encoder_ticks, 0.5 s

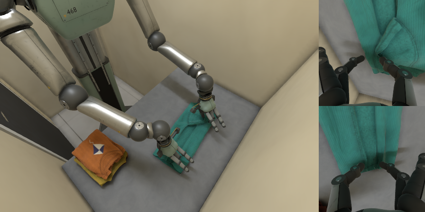R joints 29 2 -23 59 -31 -69 44, 639 -80 42, 23 6 -97, 96 13 23, 35, tips 0 -27 145, 23 102 129, 0 26 146, -23 102 129. L joints 22 6 -8 69 -24 -70 13, 656 203 60, 32 -3 -95, -90 31 -31, 35, tips 0 27 145, 23 -102 129, 0 -26 147, -23 -101 131. Torso joints 907. Base. Camera 757 -273 785, -39 41 -82, 74 67 -2
2384,2067,1791,2718,1690,1262,2549,35,0,-27,145,23,102,129,0,26,146,-23,102,129,2302,2116,1959,2836,1775,1247,2191,35,0,27,145,23,-102,129,0,-26,147,-23,-101,131,907,0,0,2048

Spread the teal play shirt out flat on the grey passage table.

2403,2060,1812,2745,1669,1226,2544,35,0,-27,145,23,103,129,0,26,147,-23,102,129,2335,2107,1983,2838,1757,1214,2185,35,0,27,145,23,-103,129,0,-26,147,-23,-103,129,907,0,0,2048
